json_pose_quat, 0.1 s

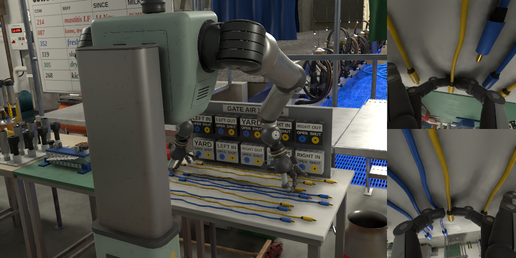R 578 -223 4, 7 -37 -93, 100 1 7, 10, tips 0 -20 127, 23 100 132, 0 8 130, -23 100 132. L 576 334 2, 9 37 -92, -100 1 -9, 7, tips 0 15 128, 23 -102 130, 0 -10 132, -23 -98 133. Base. Camera -842 -633 668, 83 49 -27, 50 -87 -6
{"right": {"position": [0.578, -0.223, 0.004], "rotation": [0.158, 0.697, 0.691, -0.108], "gripper": 0.010, "thumb": [0.000, -0.020, 0.127], "index": [0.023, 0.100, 0.132], "middle": [0.000, 0.008, 0.130], "ring": [-0.023, 0.100, 0.132]}, "left": {"position": [0.576, 0.334, 0.002], "rotation": [0.166, -0.698, 0.689, 0.101], "gripper": 0.007, "thumb": [0.000, 0.015, 0.128], "index": [0.023, -0.102, 0.130], "middle": [0.000, -0.010, 0.132], "ring": [-0.023, -0.098, 0.133]}, "base": [0.000, 0.000, 0.000]}

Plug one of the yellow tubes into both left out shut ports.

{"right": {"position": [0.579, -0.222, -0.001], "rotation": [0.160, 0.698, 0.691, -0.105], "gripper": 0.007, "thumb": [0.000, -0.020, 0.129], "index": [0.023, 0.102, 0.129], "middle": [0.000, 0.003, 0.130], "ring": [-0.023, 0.102, 0.129]}, "left": {"position": [0.577, 0.334, 0.000], "rotation": [0.167, -0.698, 0.689, 0.100], "gripper": 0.000, "thumb": [0.000, 0.009, 0.125], "index": [0.023, -0.098, 0.133], "middle": [0.000, 0.002, 0.123], "ring": [-0.023, -0.099, 0.133]}}
